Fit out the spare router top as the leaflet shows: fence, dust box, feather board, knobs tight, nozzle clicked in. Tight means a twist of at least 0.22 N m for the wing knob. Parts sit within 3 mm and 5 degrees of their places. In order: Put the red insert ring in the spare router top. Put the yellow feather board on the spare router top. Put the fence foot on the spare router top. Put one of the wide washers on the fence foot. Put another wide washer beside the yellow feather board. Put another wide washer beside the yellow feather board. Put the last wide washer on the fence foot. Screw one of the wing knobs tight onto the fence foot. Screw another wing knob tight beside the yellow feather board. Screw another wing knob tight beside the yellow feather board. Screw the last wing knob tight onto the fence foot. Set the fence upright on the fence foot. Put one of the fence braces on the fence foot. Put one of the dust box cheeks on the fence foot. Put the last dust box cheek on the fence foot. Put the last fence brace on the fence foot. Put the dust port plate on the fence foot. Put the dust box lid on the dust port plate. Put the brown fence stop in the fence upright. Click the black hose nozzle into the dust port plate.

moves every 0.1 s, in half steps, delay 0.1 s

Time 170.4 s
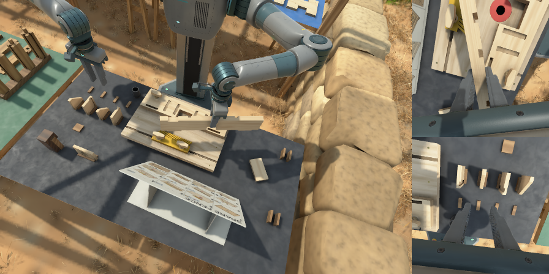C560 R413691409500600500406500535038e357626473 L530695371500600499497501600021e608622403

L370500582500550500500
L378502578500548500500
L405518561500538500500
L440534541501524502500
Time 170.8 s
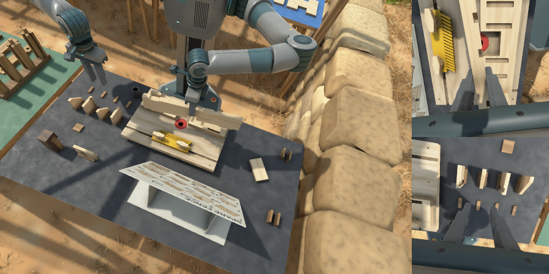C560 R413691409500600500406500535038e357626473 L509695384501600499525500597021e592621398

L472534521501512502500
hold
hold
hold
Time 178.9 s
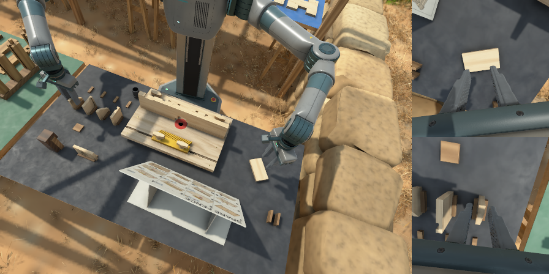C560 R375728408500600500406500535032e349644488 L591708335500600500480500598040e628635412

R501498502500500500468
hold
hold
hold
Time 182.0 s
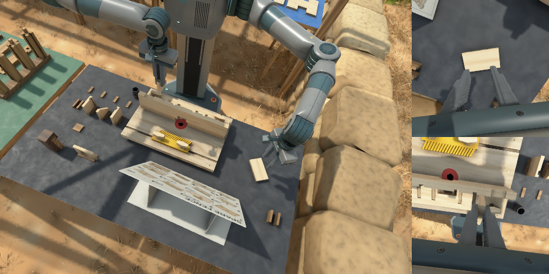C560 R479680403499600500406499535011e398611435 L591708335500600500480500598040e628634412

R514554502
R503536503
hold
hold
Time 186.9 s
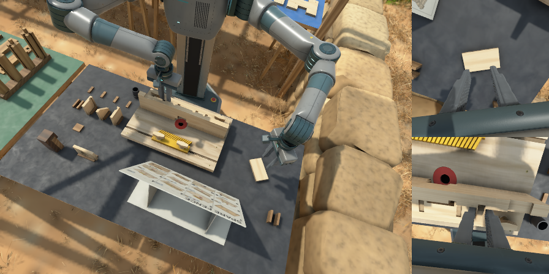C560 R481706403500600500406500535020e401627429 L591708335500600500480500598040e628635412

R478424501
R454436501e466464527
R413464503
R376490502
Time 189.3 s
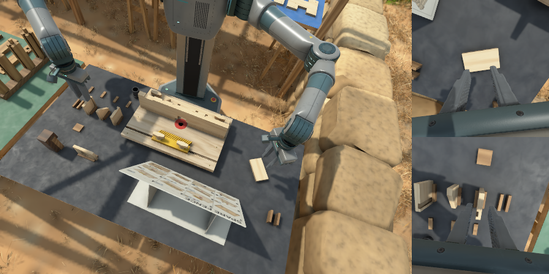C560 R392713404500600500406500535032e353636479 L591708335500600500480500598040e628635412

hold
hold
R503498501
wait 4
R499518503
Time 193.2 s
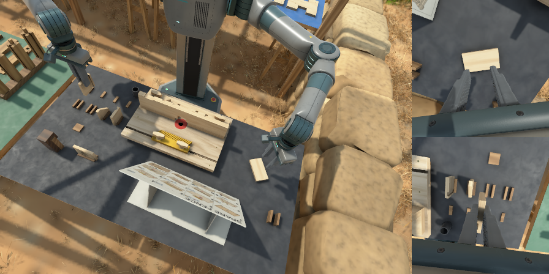C560 R404688403500600500406500535011e356626476 L591708335500600500480500598040e628635412

R671484498e572468403
R674486499
R675486499
R676486500
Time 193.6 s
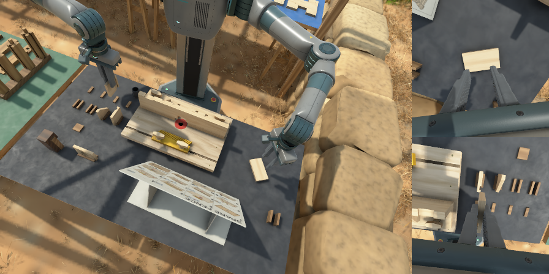C560 R431685402499600500406499535011e366621461 L591708335500600500480500598040e628635412

R676486500e611470401
R676488500499500498500e619472404
R674486499e628468410
R674488499
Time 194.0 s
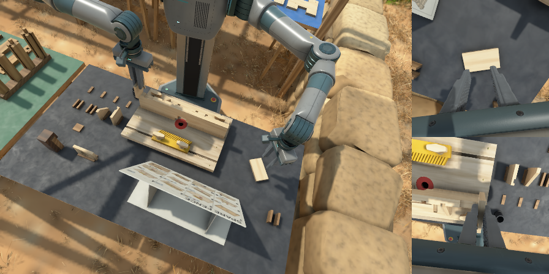C560 R459683401499600500406499535011e383615445 L591708335500600500480500598040e628635412

R674488499
R666492501
R629510502
R585530503
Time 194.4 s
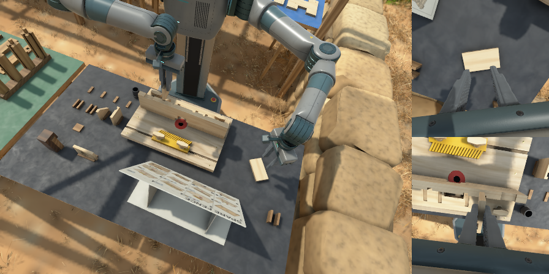C560 R486682400499600500406499535011e404612432 L591708335500600500480500598040e628634412

R541532503
hold
hold
hold
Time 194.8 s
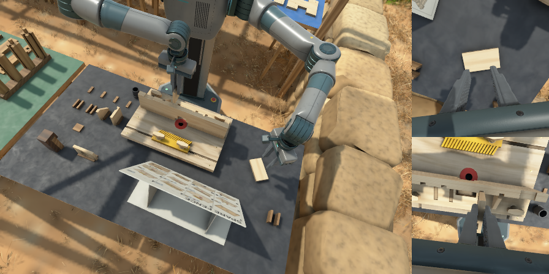C560 R494686400500600500407500535011e413614427 L591708335500600500480500598040e628634412

R501500502
hold
hold
hold
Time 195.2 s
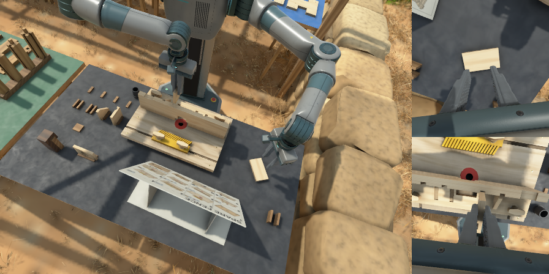C560 R494687400500600500406500535011e413614427 L591708335500600500480500598040e628634412

R496498502
R495498503
hold
hold
hold
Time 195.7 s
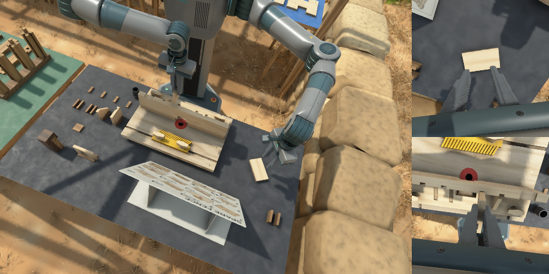C560 R494687400500600500406500535011e413614427 L591708335500600500480500598040e628634412

hold
R499502503
R500508504
R500514504
R500516504
R499516503e503508497
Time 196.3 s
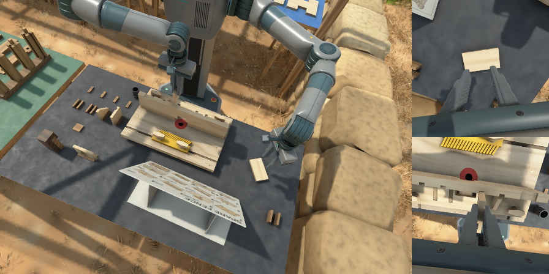C560 R494688400500600500406500535011e413615427 L591708335500600500480500598040e628634412

R497514503e501508497
Re499506498
R497504503
hold
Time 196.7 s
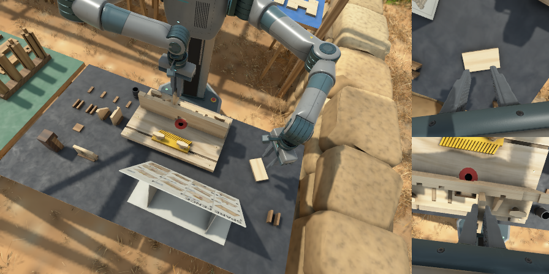C560 R494690400500600500406500535011e413616427 L591708335500600500480500598040e628634412

hold
hold
R499520503
R498540501
R498558501
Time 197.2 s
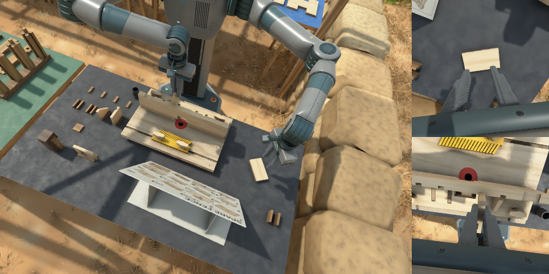C560 R494691400500600500406500535011e413616426 L591708335500600500480500598040e628634412

R498564501
R499566503
R496562502e503534492
R499550503
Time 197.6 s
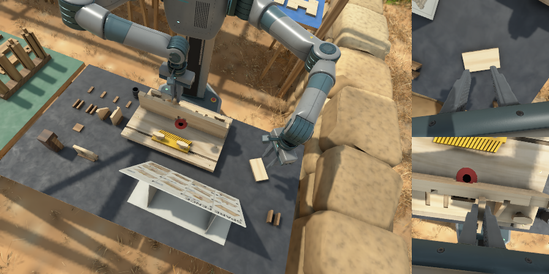C560 R494701400500600500406500535011e413622425 L591708335500600500480500598040e628634412

R499534503
R499524503
R499518503
hold
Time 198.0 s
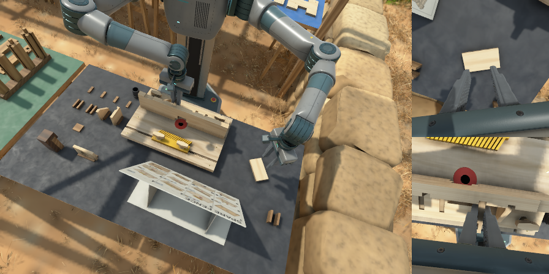C560 R494708400500600500406500535011e413626424 L591708335500600500480500598040e628634412

hold
hold
R497502503500500500519
hold
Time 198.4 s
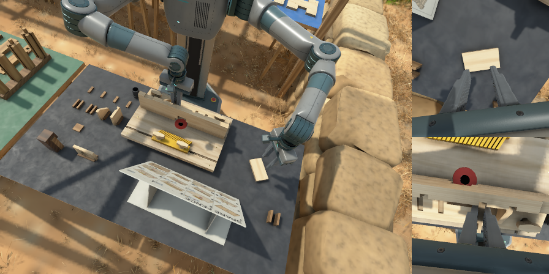C560 R494709400500600500406500535011e413626424 L591708335500600500480500598040e628634412

hold
R498498501
hold
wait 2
R499488503
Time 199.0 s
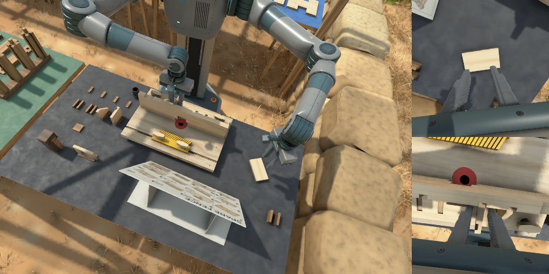C560 R494710400500600500406500535030e413627424 L591708335500600500480500598040e628634412

R499476503
R499452503
R499434503
R498416501
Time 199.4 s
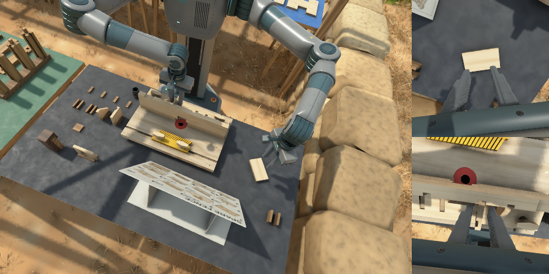C560 R494706400500600500406500535030e413625424 L591708335500600500480500598040e628634412

R491412500
R459438482
R418474461
R381508442e421520530
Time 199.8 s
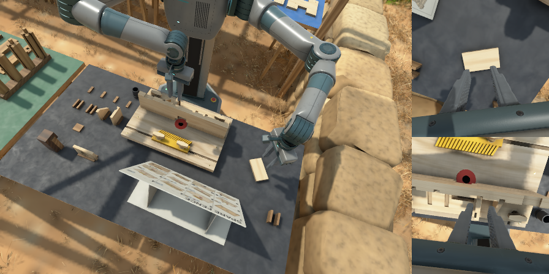C560 R491694399500600500406500535030e412618426 L591708335500600500480500598040e628634412

R358528435500500500503e414534533
R348538442e408536540
R343542456e405536548
R341542474
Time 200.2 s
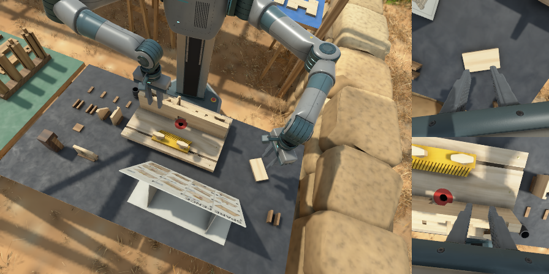C560 R469698389500600500406500535033e398622432 L591708335500600500480500598040e628634412

R338544493
R336544512
R337544524
R355548529e415530574
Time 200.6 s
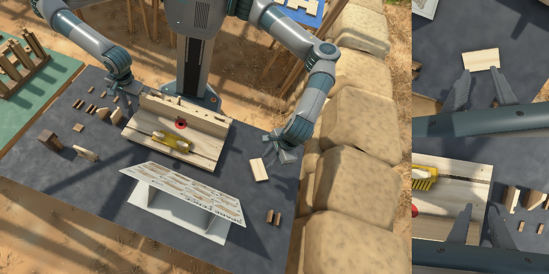C560 R444705388500600500406500535033e382628442 L591708335500600500480500598040e628635412

R380550527500502500500
R423538520
hold
hold
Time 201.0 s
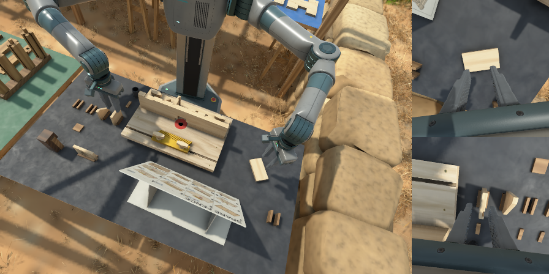C560 R426712391501600500407501536033e369632454 L591708335500600500480500598040e628634412

R496502502
hold
hold
R499498503
hold
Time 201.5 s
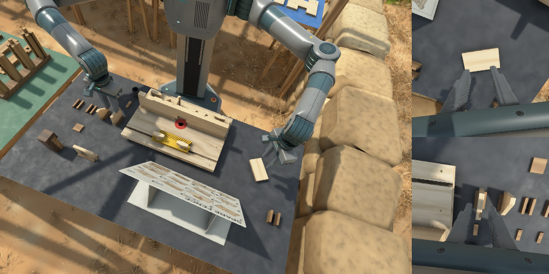C560 R425713392500600500407500536033e368633455 L591708335500600500480500598040e628634412

hold
R502496504
hold
hold
R501498502
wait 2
R498518501
R498538501500498500500
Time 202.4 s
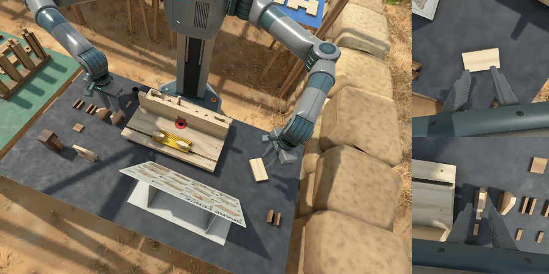C560 R425713392500600500407500536033e368633455 L591708335500600500480500598040e628634412

R498550501
R498548501
R500544500
R500540500498500501500
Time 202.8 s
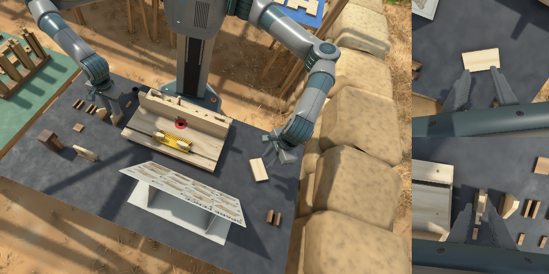C560 R425720392500600500406500535033e369636454 L591708335500600500480500598040e628634412

R501534502
R499526503
hold
hold
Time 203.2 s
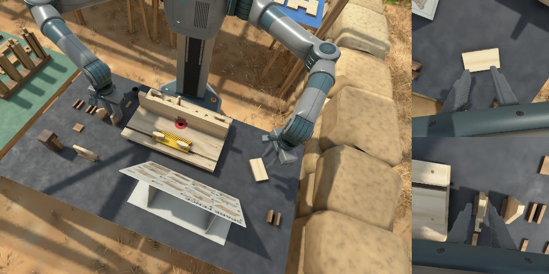C560 R425725391500600500406500535033e369640453 L591708335500600500480500598040e628634412

hold
hold
R501498502500500500467
hold
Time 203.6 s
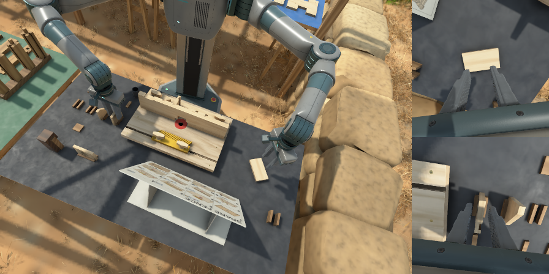C560 R425726391500600500406500535033e369640453 L591708335500600500480500598040e628634412

hold
R499498503
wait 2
R499490503
R501478502
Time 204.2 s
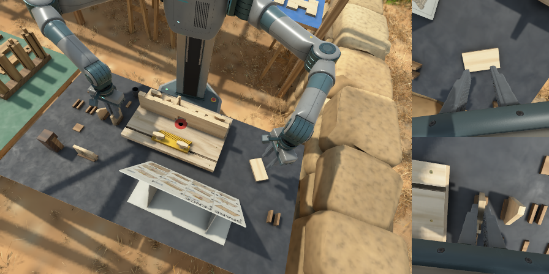C560 R425726391500600500406500535011e369640453 L591708335500600500480500598040e628634412

R501456502
R501436502
R499412503e502452504
R499396503
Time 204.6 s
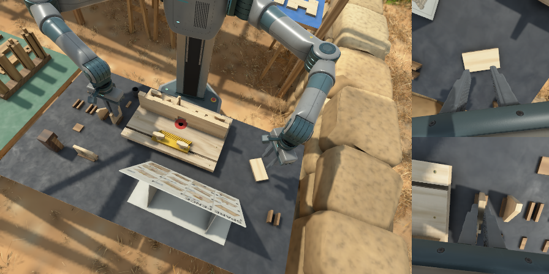C560 R425721391500600500406500535011e369638454 L591708335500600500480500598040e628634412

R503388503
R513390500
R537402494
R564416486
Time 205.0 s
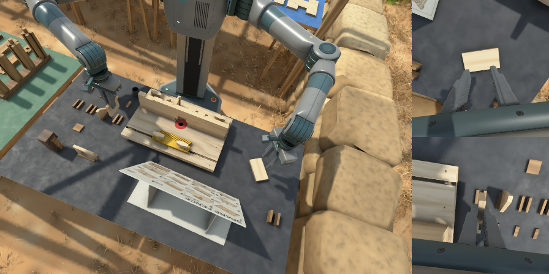C560 R425705391500600499406500535011e369629455 L591708335500600500480500598040e628634412

R597434477
R625448471e590464423
R643458467e607468416
R653464469e615472416
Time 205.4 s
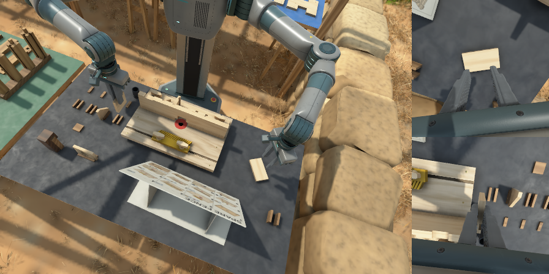C560 R438693388500600500406500535011e377623447 L591708335500600500480500598040e628634412

R656468476e617474424
R657468487
R656468499
R656466510
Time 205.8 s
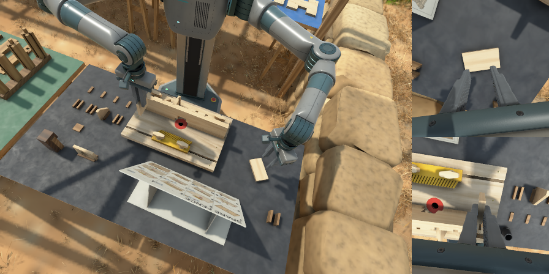C560 R463688383499600500406499535011e395617435 L591708335500600500480500598040e628634412

R656466523
R656468532
R655468541e622472468
R651470545
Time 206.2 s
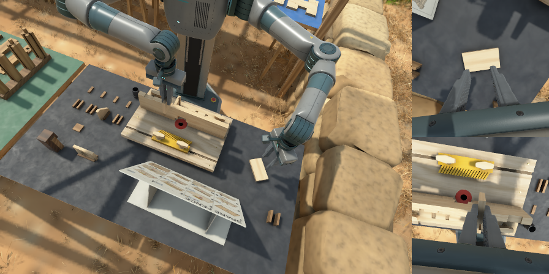C560 R488683385499600500406499535011e414614427 L591708335500600500480500598040e628634412

R635486544
R612506537
R572528526
R538542516
